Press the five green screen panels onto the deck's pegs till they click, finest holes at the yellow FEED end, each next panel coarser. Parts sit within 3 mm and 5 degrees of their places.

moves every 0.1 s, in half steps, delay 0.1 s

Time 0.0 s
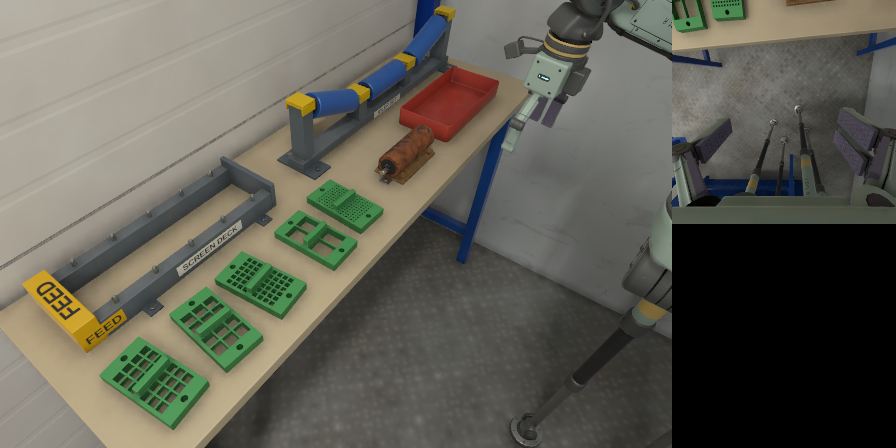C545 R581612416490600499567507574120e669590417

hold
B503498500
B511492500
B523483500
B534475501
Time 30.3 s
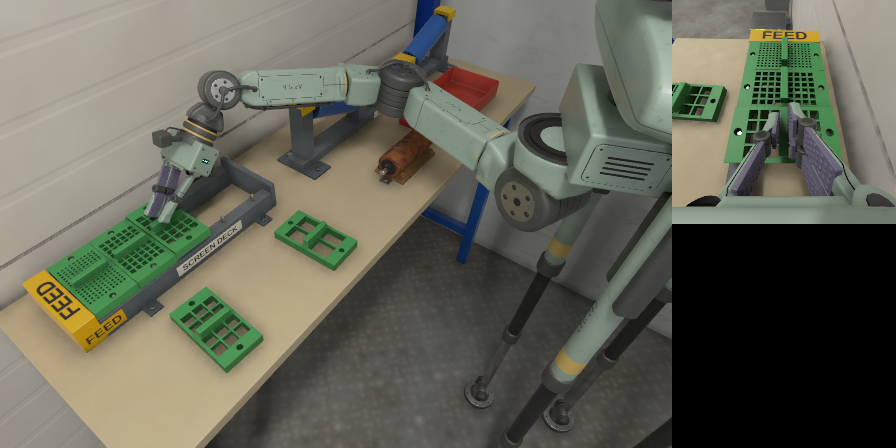C545 R420646403456569443421499561011e532618466

hold
hold
R500516500
R500528500
R500538500
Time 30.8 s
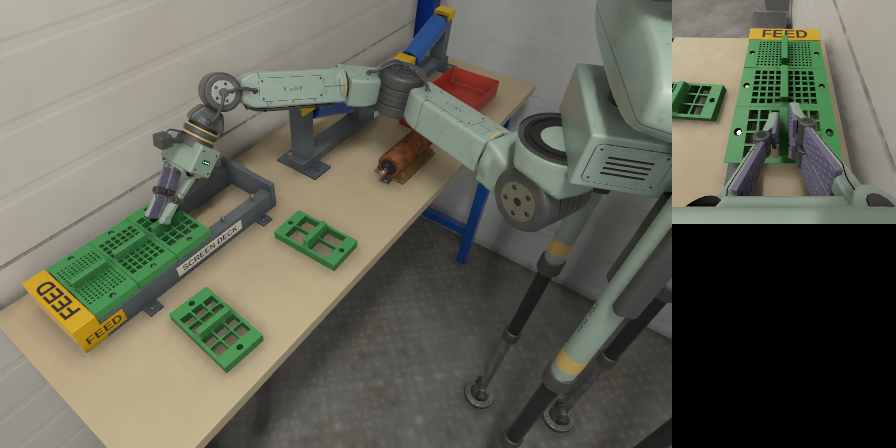C545 R420647403455569442421499561011e533618466

R500548500
R500548500
R500546500
R496506501500500498500
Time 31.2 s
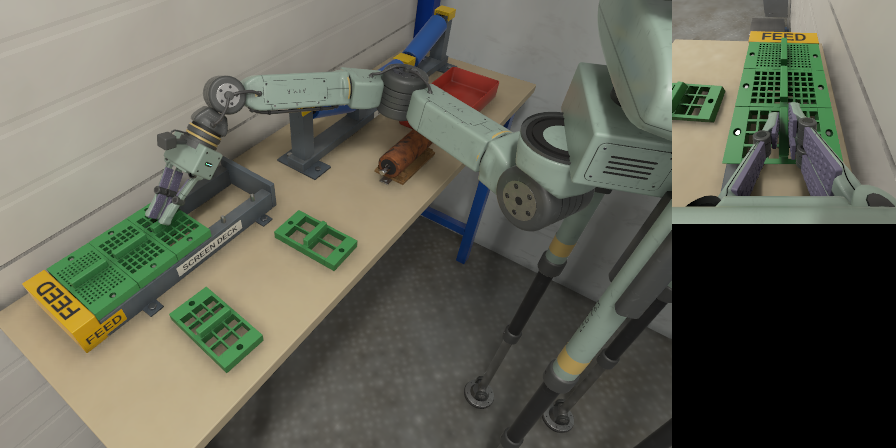C545 R420647403453566441421498561011e534620466

hold
hold
hold
hold
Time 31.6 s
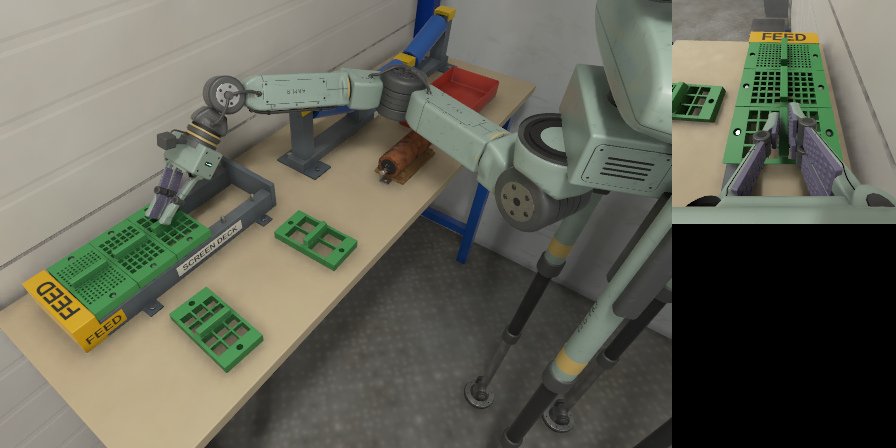C545 R420647403453566441421499561011e534621467

R498504500
R500504500
R500502500
R500500500
R500496500
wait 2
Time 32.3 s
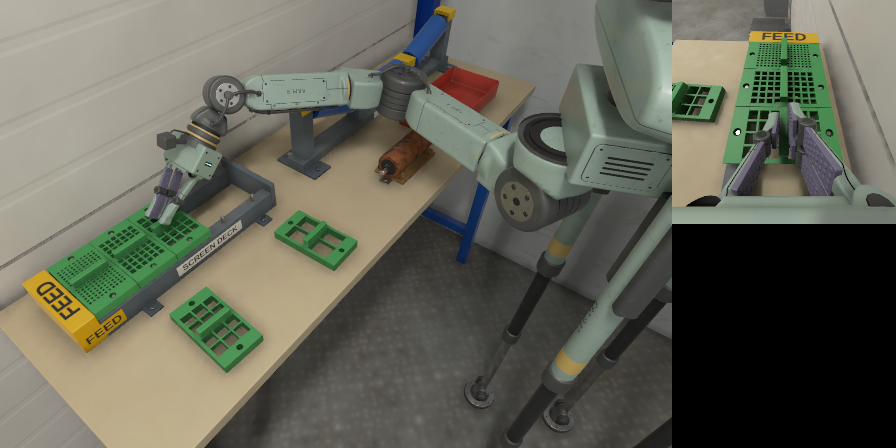C545 R420647403454566441421498561011e534620467

R500500500500500500521
R500502500
hold
hold
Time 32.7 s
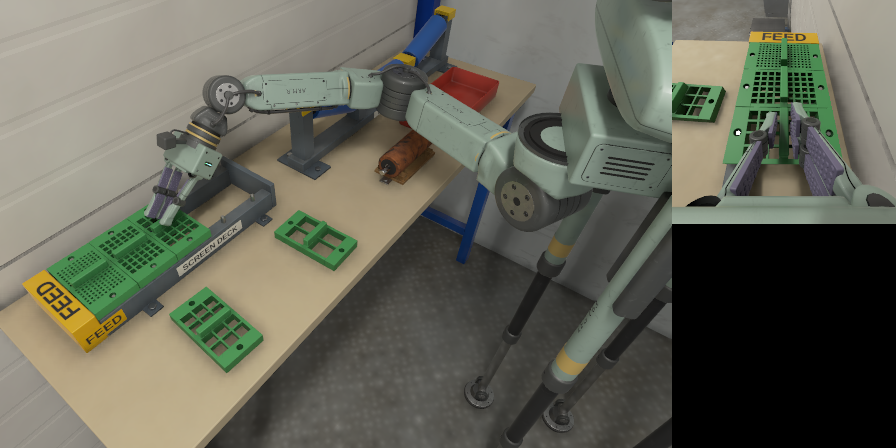C545 R420647403453566441421498561017e534620467

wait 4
R500502500
R500504502
hold
hold
R500482502
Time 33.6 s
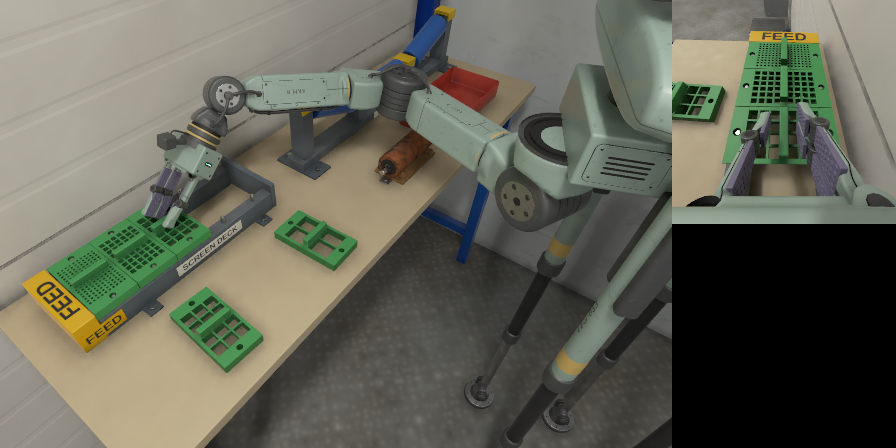C545 R420647403453566441421498561032e534620467

R502462498
R513450484502500498500
R529452469503502496500
R548474449505504495500
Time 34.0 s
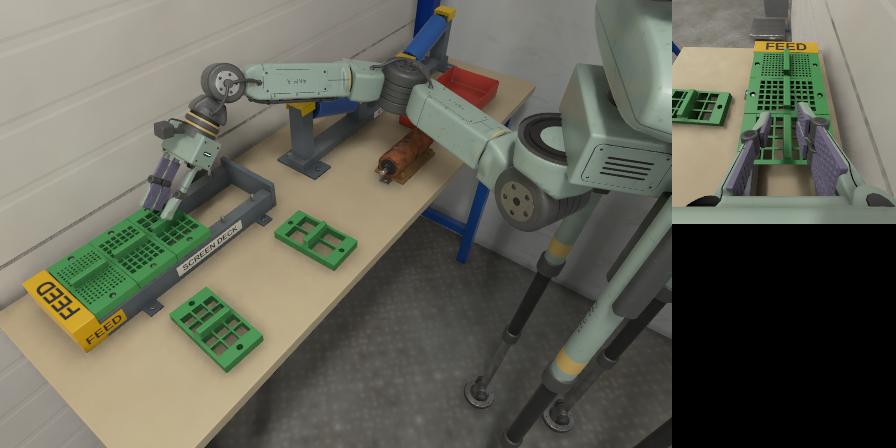C545 R422640401454567442421498561032e534616466

R563498432505504495500
R571514423505502495500
R574518422506502493500
R571518425506504493500
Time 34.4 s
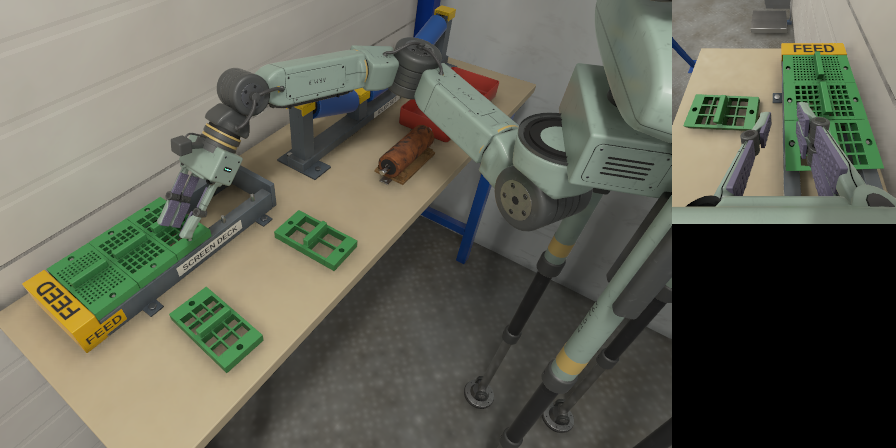C545 R435639387455571446423499563032e539608468

R572520421506504493500
R569520427505504495500
R563520432503502495500
R552520446
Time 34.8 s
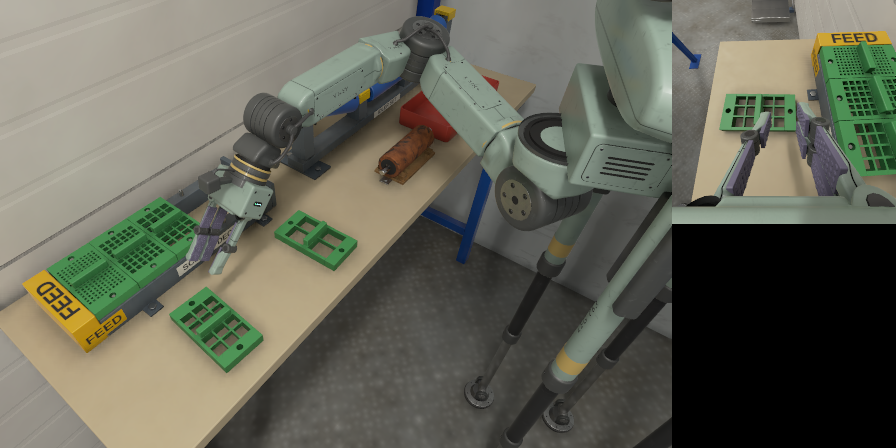C545 R450644371456575451425499566032e540597467

R534520464500500498500
R518518481500500498500
R508512489
R503508496
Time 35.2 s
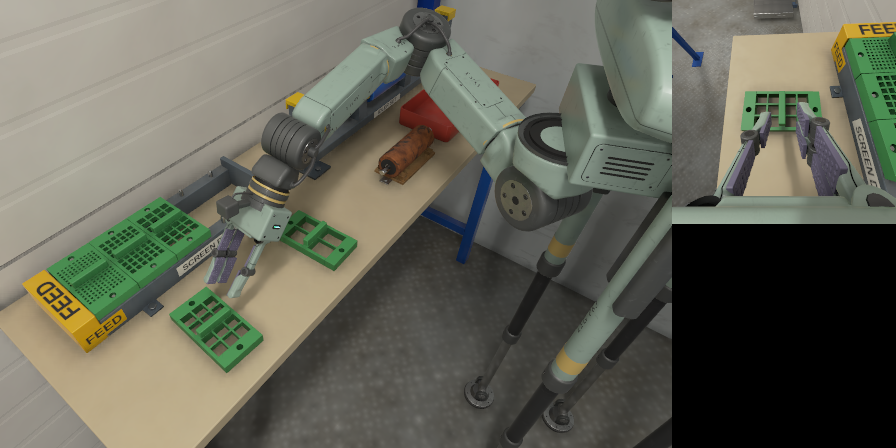C545 R457647364457576451425500566032e540593464

hold
hold
hold
R488506487
R477516475
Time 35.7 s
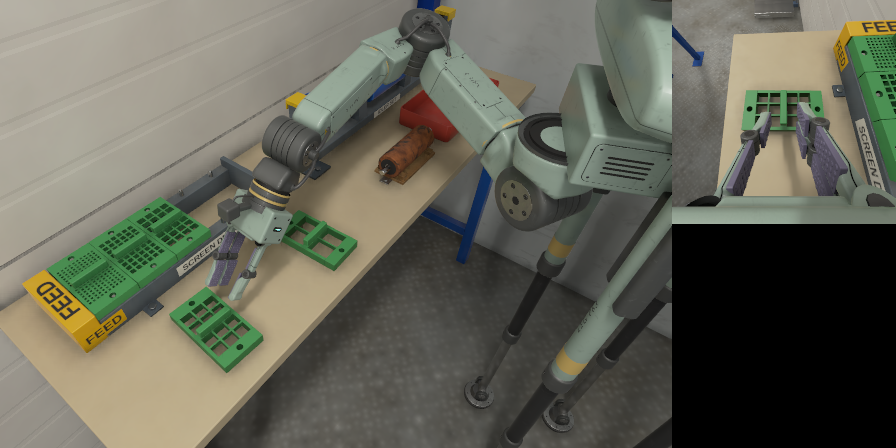C545 R457648364457576451425500566032e539593464

R469530463
R467538460
R476538470
R486532487500500500468
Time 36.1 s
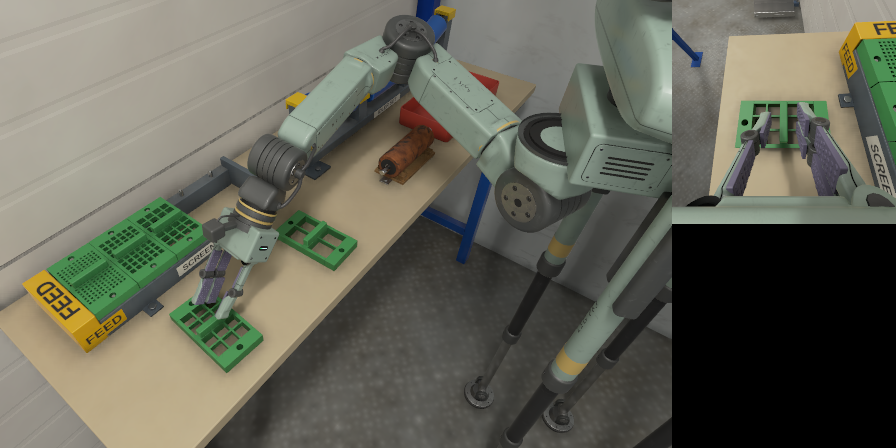C545 R451654357457576451425500566032e531595459

R496518497
R500506500
hold
hold
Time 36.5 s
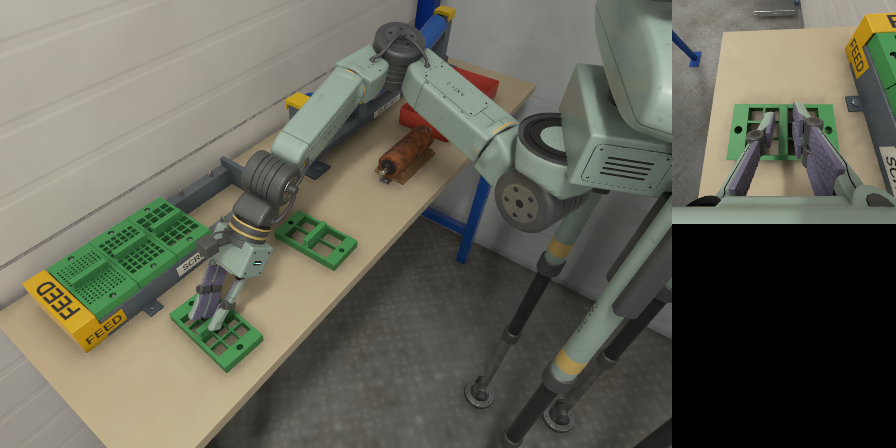C545 R449658355458576451425500566018e528597457

hold
R500482502
R498458508
R493434525
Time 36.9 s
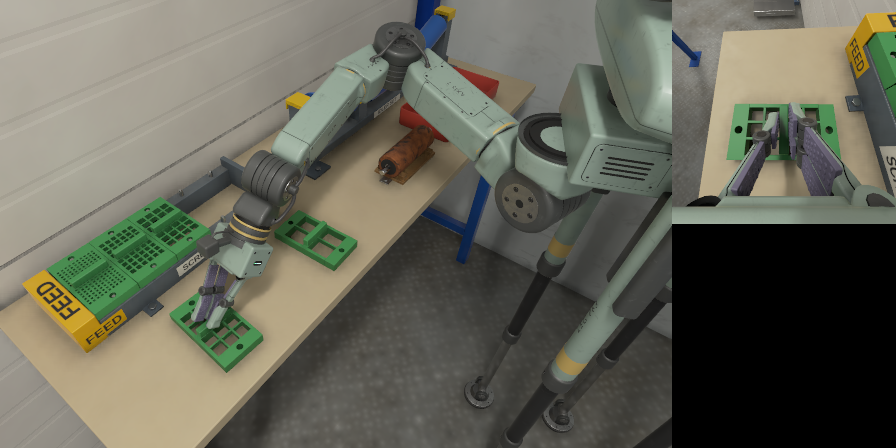C545 R449657356458576451425500566012e528596458

R489424545
R482424566500498502500
R479438579500496500500
R475452591500496500500
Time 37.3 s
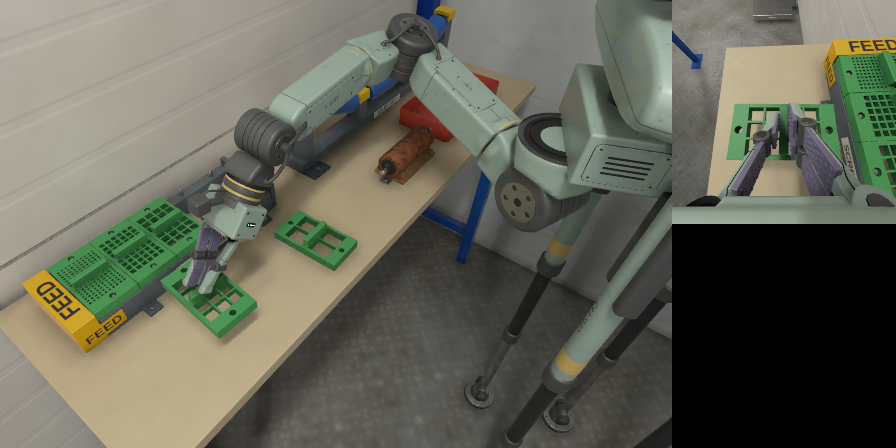C545 R447642364457576451425500566011e534594461

R474462595
R473468599500498500500
R473474599500496500500
R473478601
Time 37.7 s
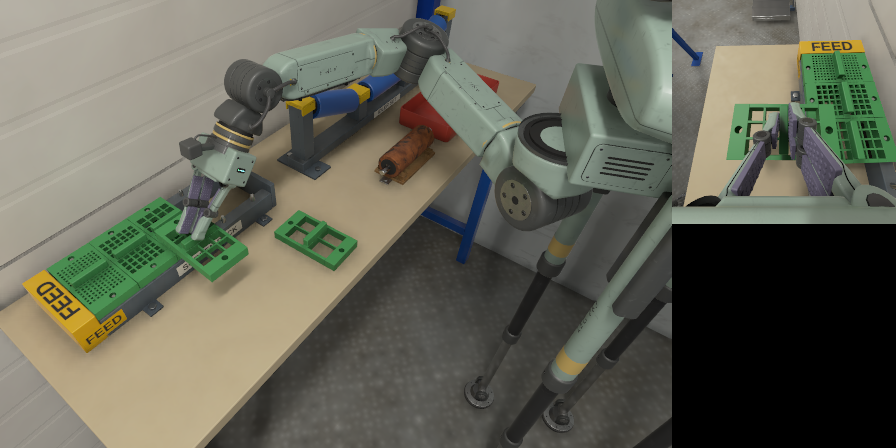C545 R442633384459576450423500564011e540599467

R473482601500498500500
R473492601500498500500
R474508597500498500500
R477532581
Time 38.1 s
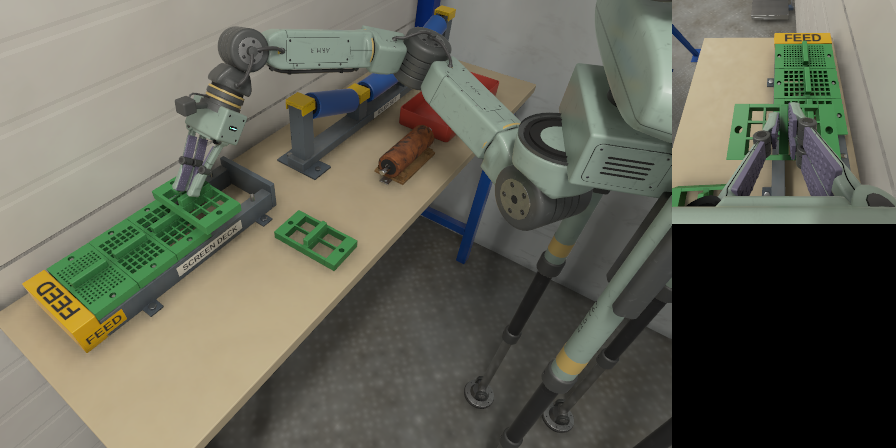C545 R436630406460576449421500562011e542604470

R483550562502500500500
R491550533
R498536512
R500518502
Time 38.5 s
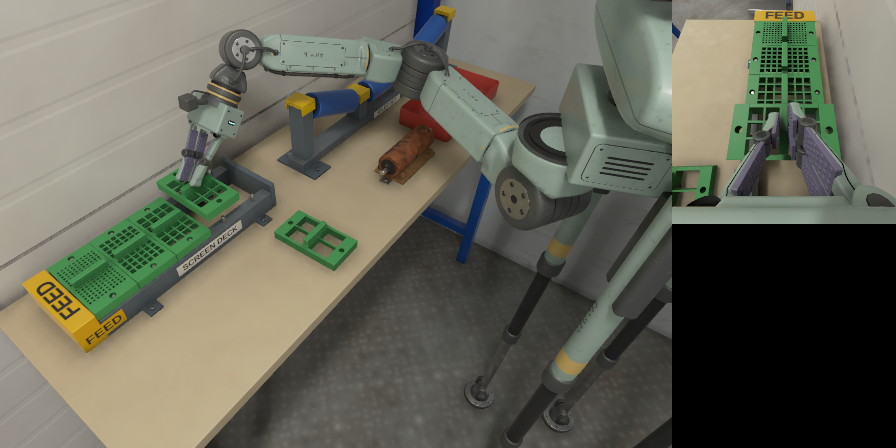C545 R432638419461576449421500561011e543611471

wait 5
R500498500
hold
hold
R500506498
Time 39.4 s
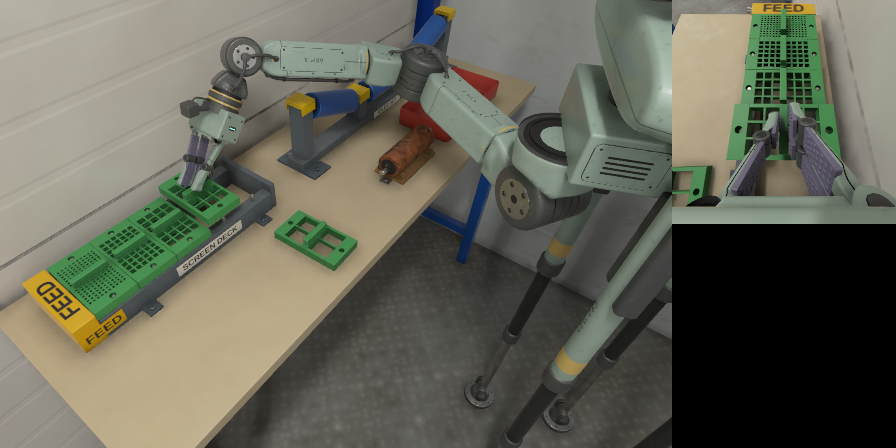C545 R432641420460576449421500561011e543612471

R500514498500498500500
R500520498
R500522498
R500520498
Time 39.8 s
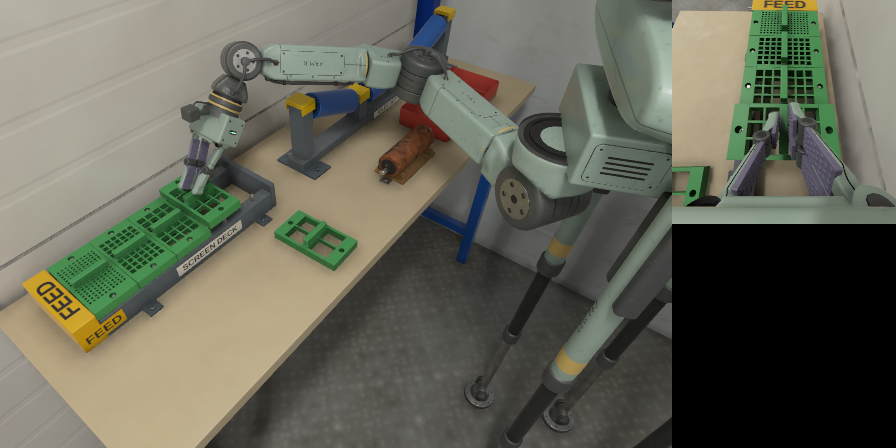C545 R432643419461576449420500561011e543613471

R500516500
R500510500
R500504500
hold
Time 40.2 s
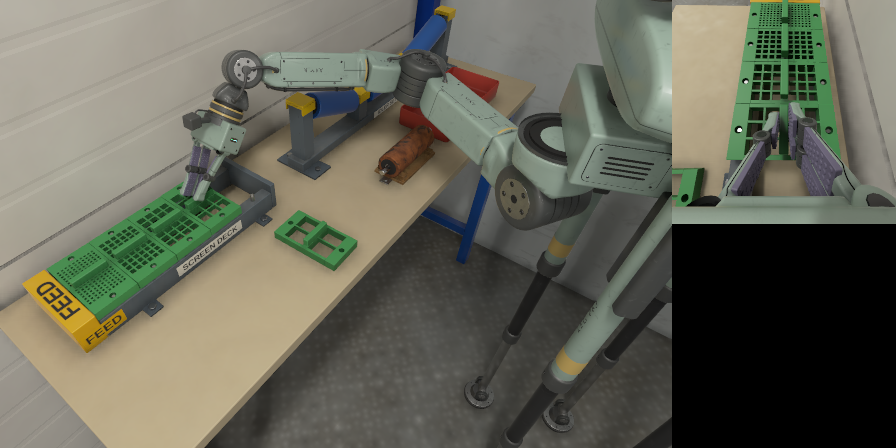C545 R432647419461576449420500561011e543615472

hold
R500514500
R500526500
R500536500
R500544500
R500546500
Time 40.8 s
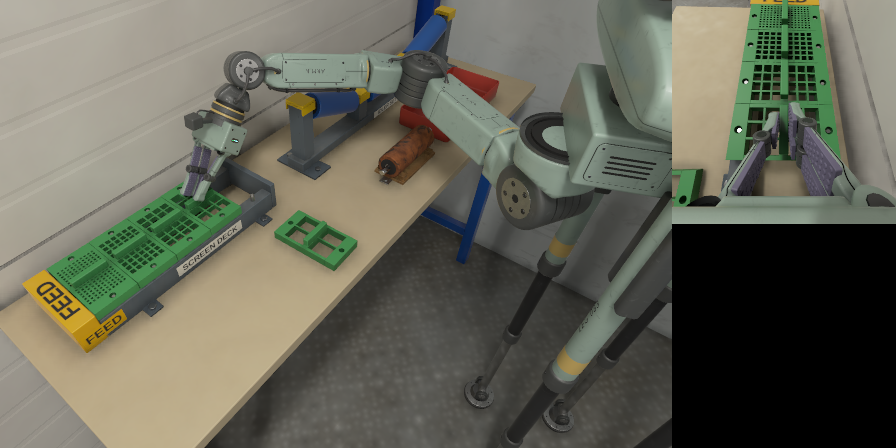C545 R432647419459575448421499561011e544616472

R500544500
R498526498
R498510498
R500500498
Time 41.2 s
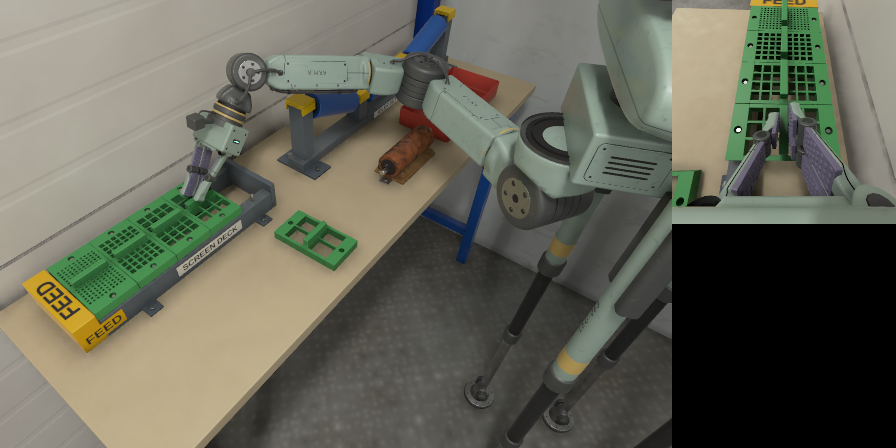C545 R432647419458574448421499561011e544617472

R500492498
hold
hold
R500494500500500500521
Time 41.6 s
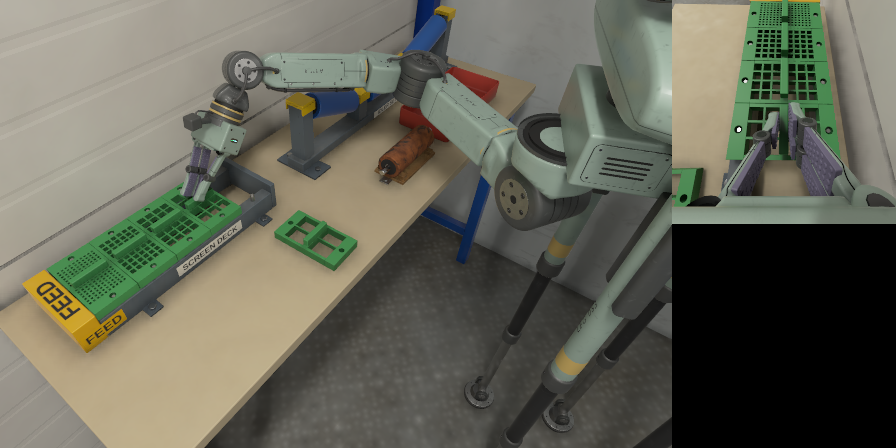C545 R432647419461576449420500561011e543615472

R500496500
hold
hold
hold
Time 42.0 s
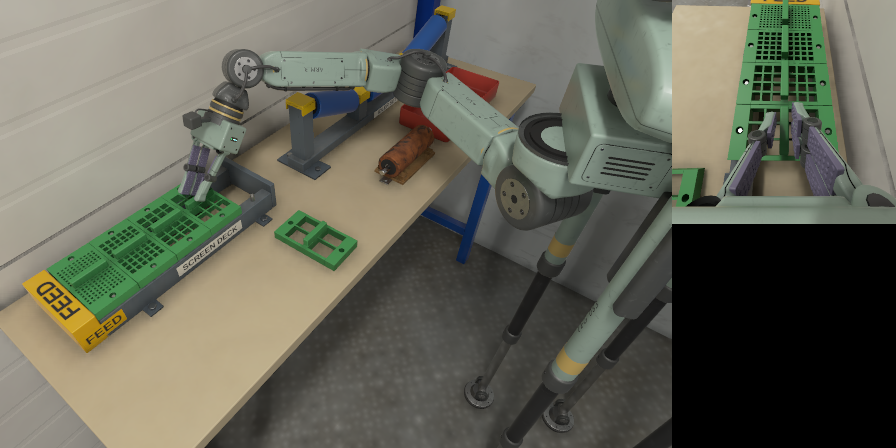C545 R432646419460576449420499561023e543615472

hold
hold
R500502500
R500504500
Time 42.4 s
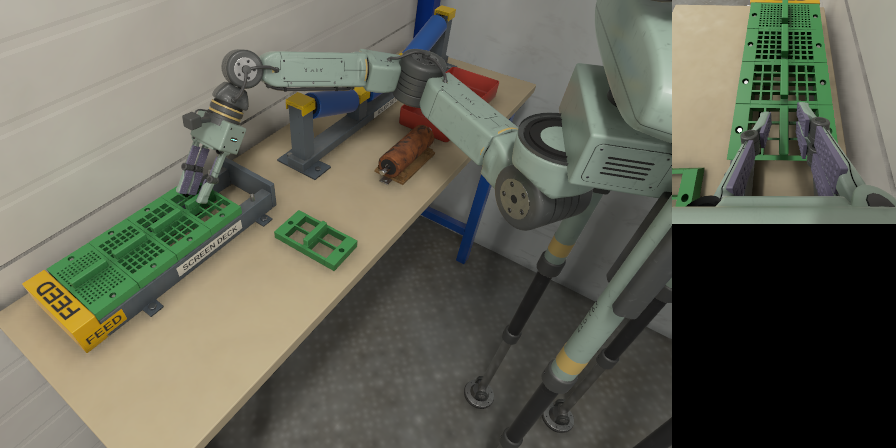C545 R432646419461576449420500561032e543615472

hold
hold
hold
R500480500
R504460501
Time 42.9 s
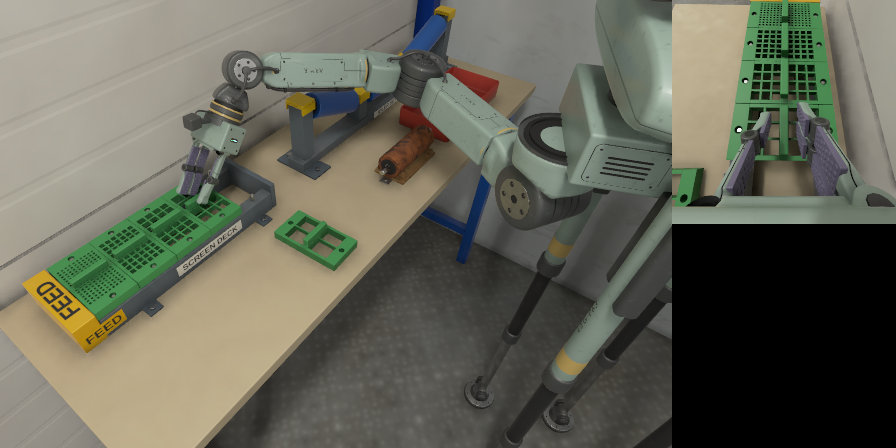C545 R432647419461576449420500561032e543615472

R518448500
R539452498
R568472496500500498500e557476522
R593494495
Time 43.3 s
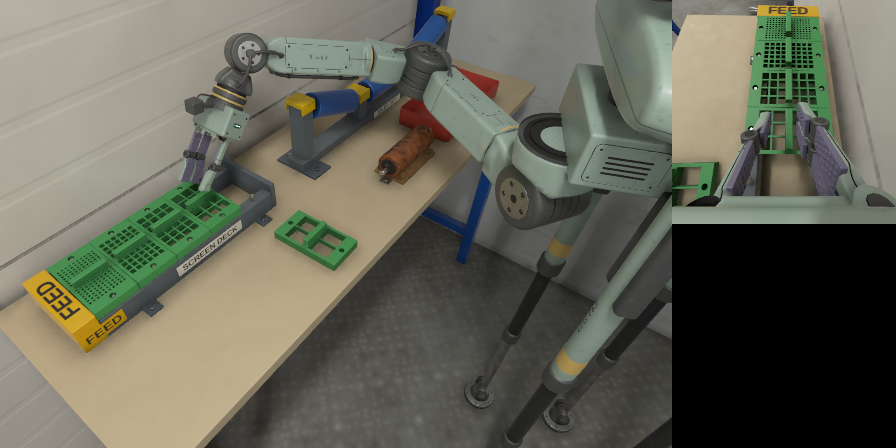C545 R436638419460576449421499561032e546610473

R604510493500498498500
R606516494500496498500
R606518494
R606518494500498498500
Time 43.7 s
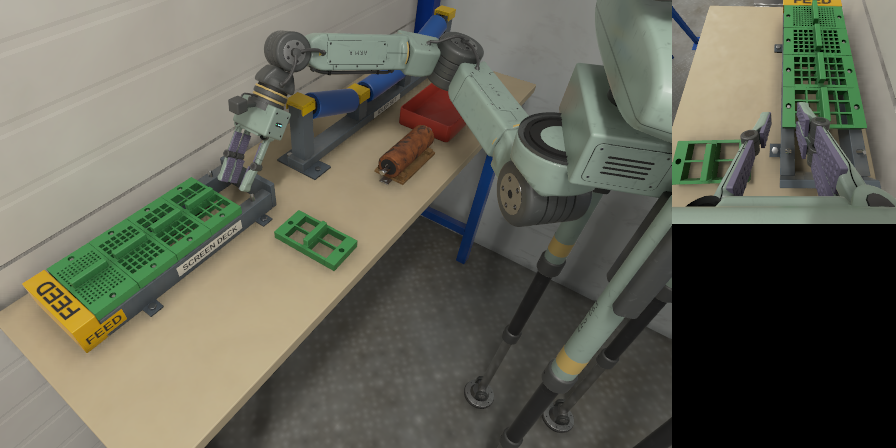C545 R457638418461577450420499560032e564609479

R604518493503498496500
R604518493
R600518492501496496500
R593518493
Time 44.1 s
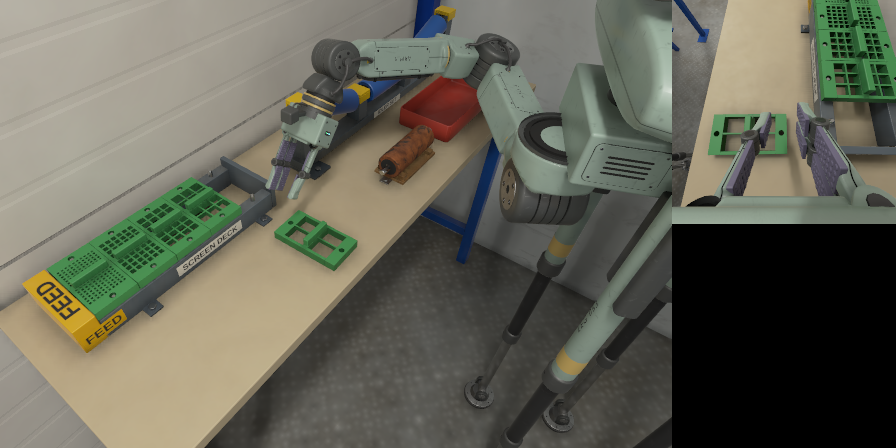C545 R479642416462578451420499560032e584612481

R570520496
R549520498
R525518499
R511512498
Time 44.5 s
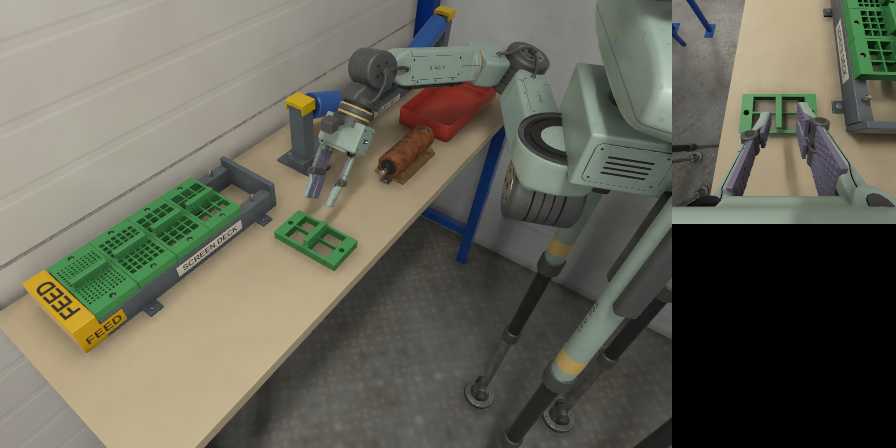C545 R495646415463579450419500559032e599616481

R502506498
hold
hold
hold
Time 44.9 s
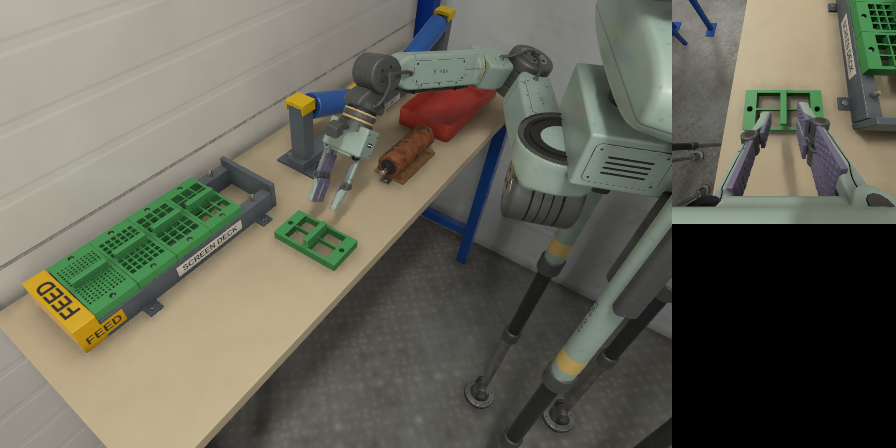C545 R496647415464579450419500559032e600617480

hold
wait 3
R492508488
R483518474
R473534462
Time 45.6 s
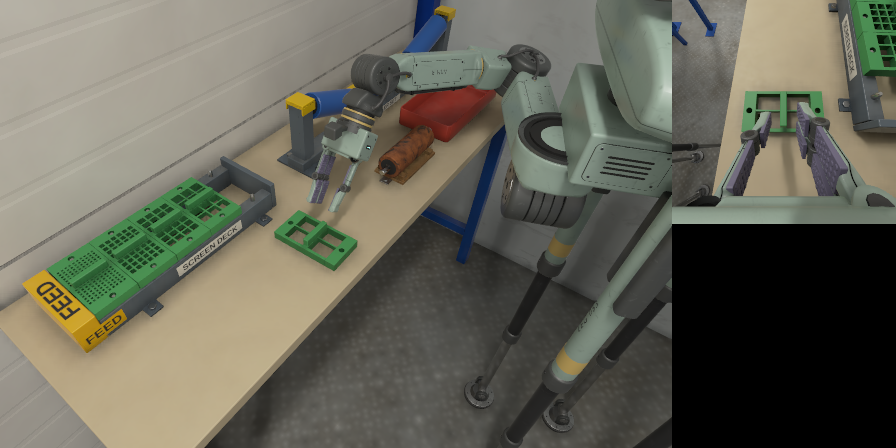C545 R495648414464579450419500559032e599617481

R471544461e458492503
R480542471e467498501
R491532486502500500468
R497518495
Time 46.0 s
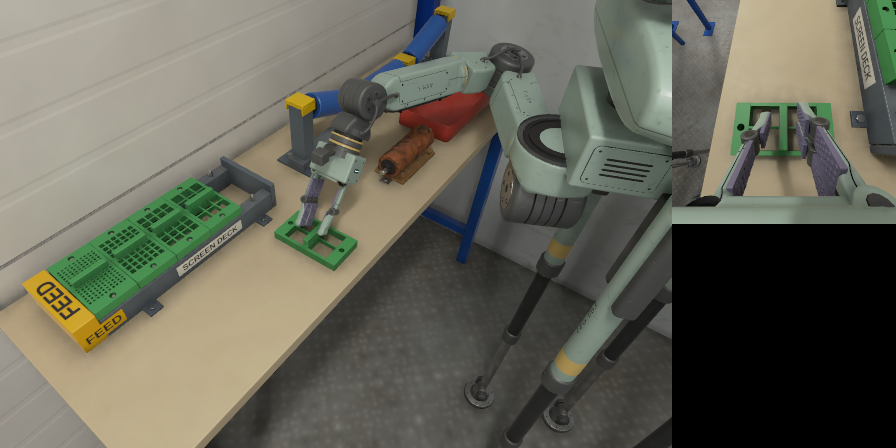C545 R490657407465579450419500558032e591616481

R500508500
hold
hold
hold
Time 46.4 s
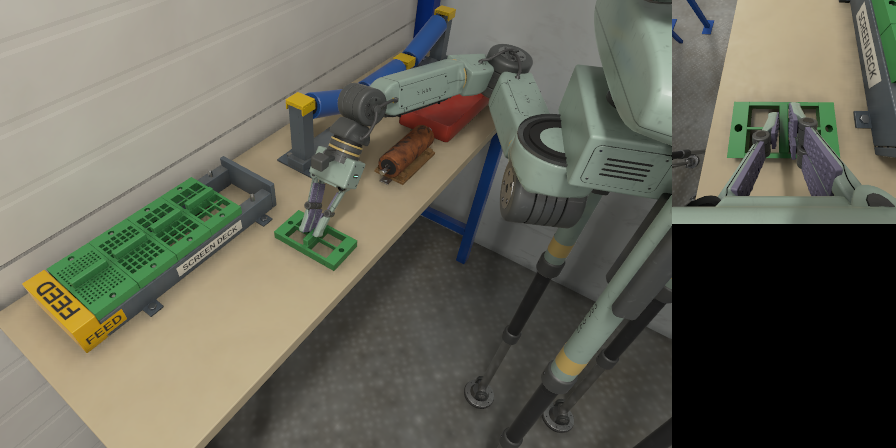C545 R490658407464579451419500558012e590617482

R498480500
R495458503
R486436509
R474420517
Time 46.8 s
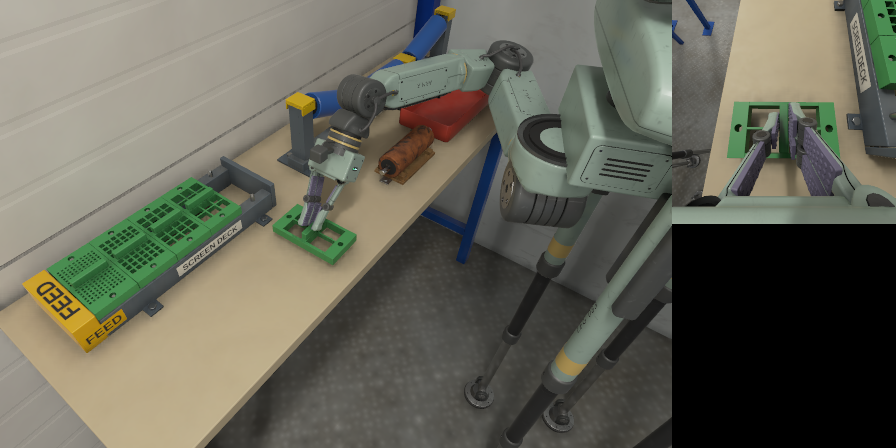C545 R490654407464579451419500558011e590615481

R455420527498502500500
R439430538
R427448546500502502500
R420464551
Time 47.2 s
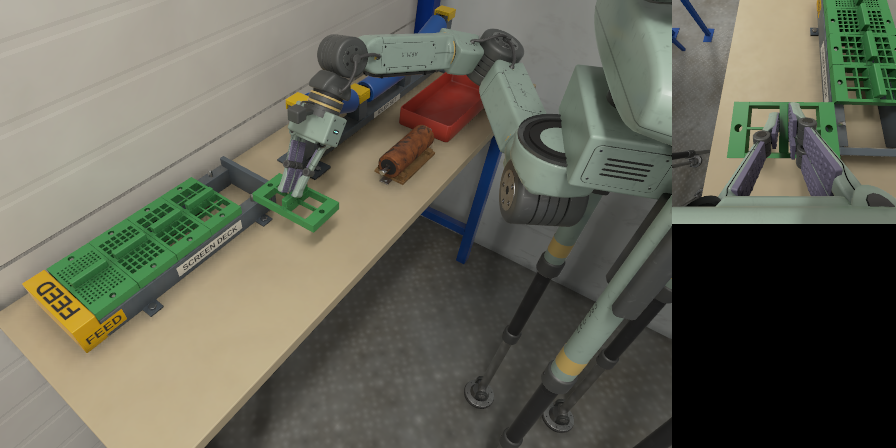C545 R479637414464579450419501559011e583609481

R413476553
R413488553500504500500
R410498557
R413506555
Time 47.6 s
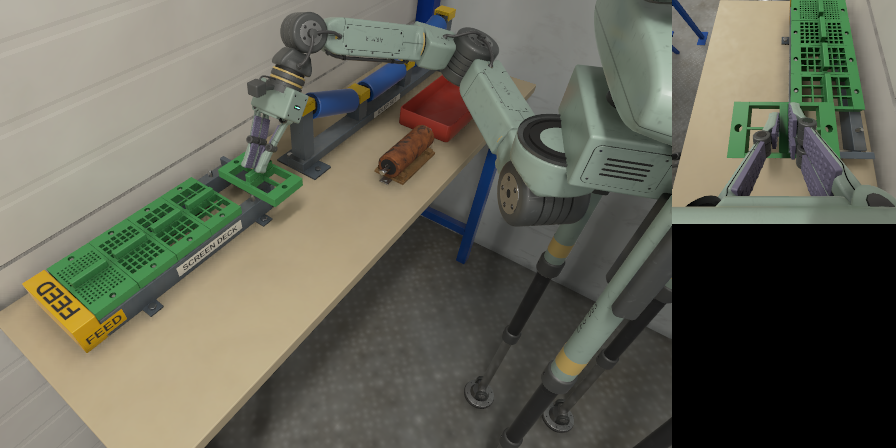C545 R461632425464579451420501560011e569607479

R422522549502502502500
R436534540
R460536526
R483532513
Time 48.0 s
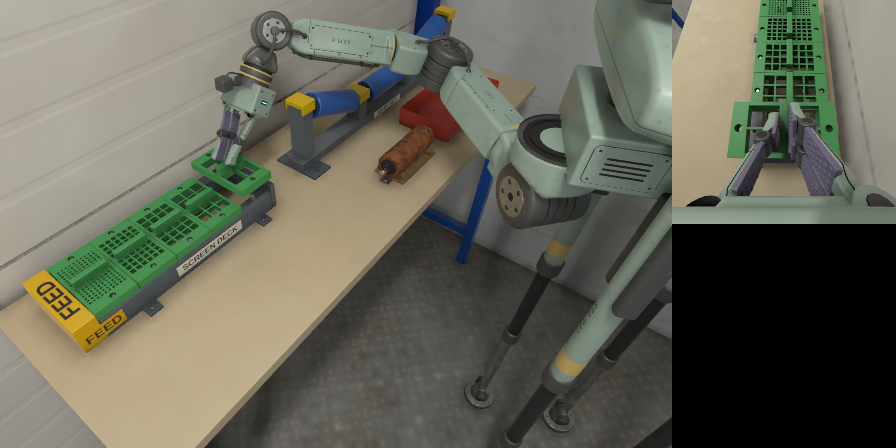C545 R446637435463579451420500560011e556610477

R497520504
hold
hold
hold
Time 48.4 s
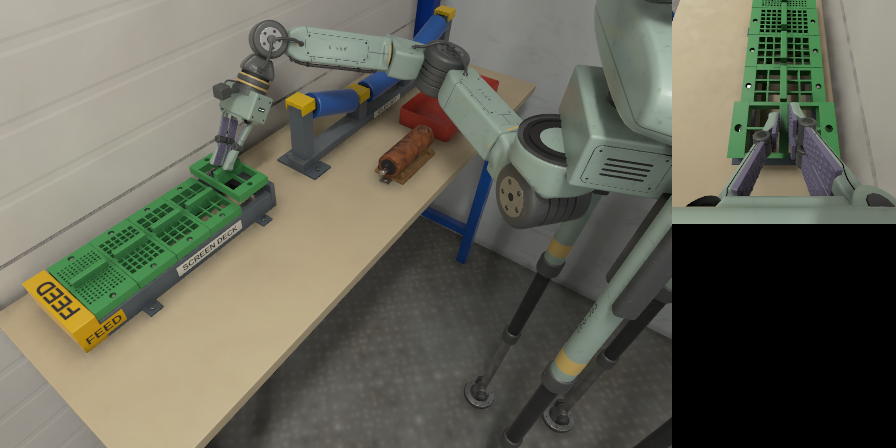C545 R445641435462579451421500561011e555612477

R500502498
R500506498502500498500
R500512498
R500514500
R500516500
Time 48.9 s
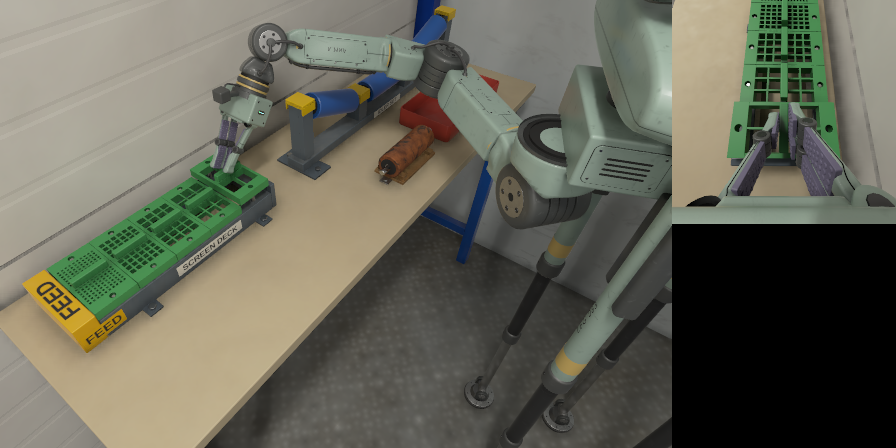C545 R445643435463580452421500561011e555612476

R500518500
R500518500
R500516500
R500510500
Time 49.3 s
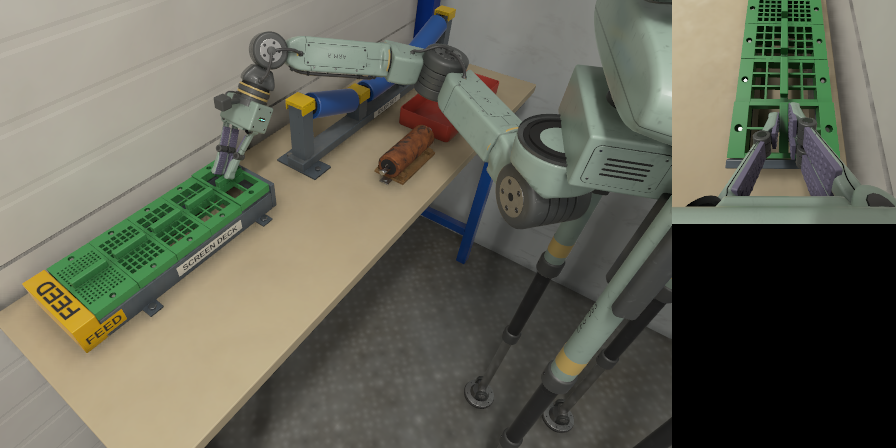C545 R444646435463580452421500561011e555614477

hold
hold
R500514500
R500526500
R500536500
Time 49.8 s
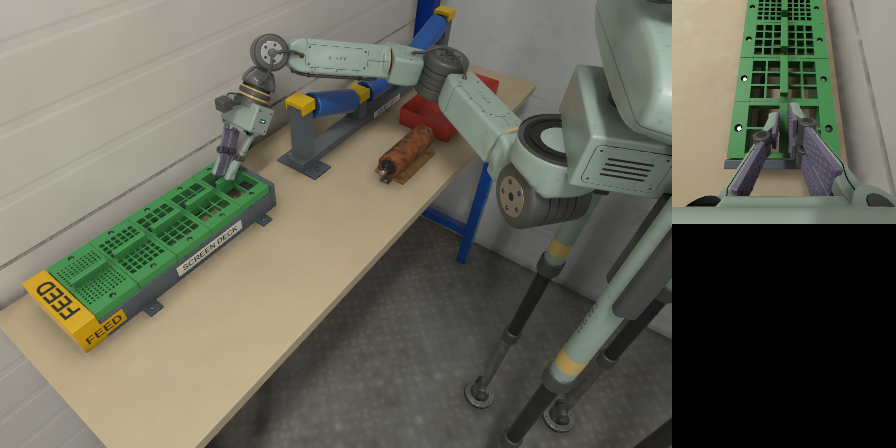C545 R445647435462579452421499561011e555615477

R500546500
R500548500
R498544500
R498528500
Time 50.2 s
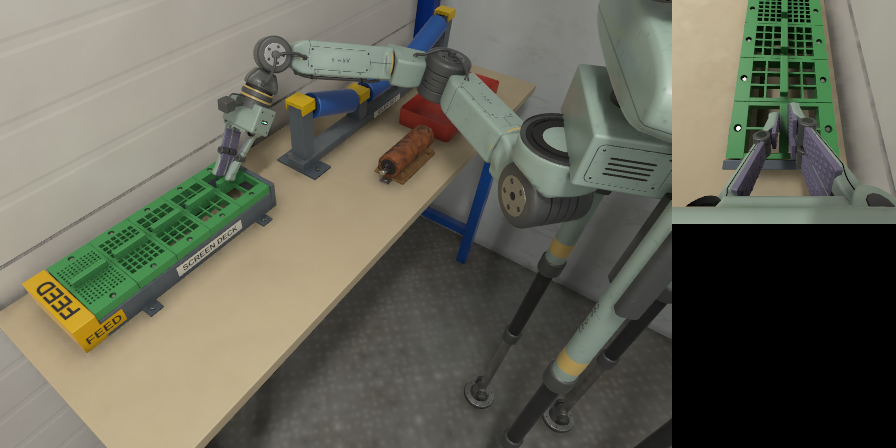C545 R445647435460578451421498561011e556617477

R498510500
R498500500
R498494500
R500492500
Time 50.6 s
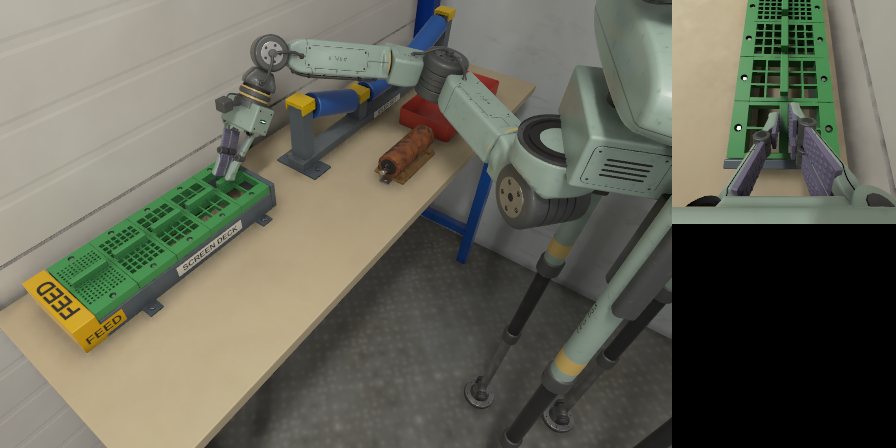C545 R445647435463579452420499561011e556616477

hold
R500492500
hold
R500492500500500500521
R500494500
R500498500
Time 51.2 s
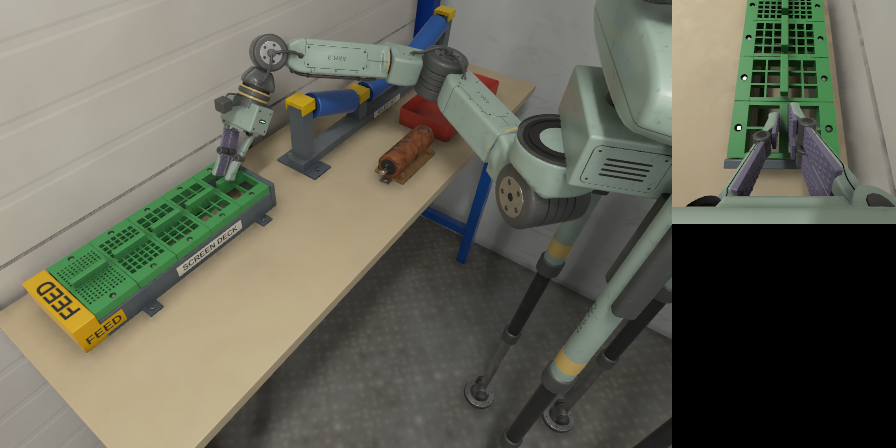C545 R445647435463580452420500561011e555615477

hold
R500506500
hold
hold
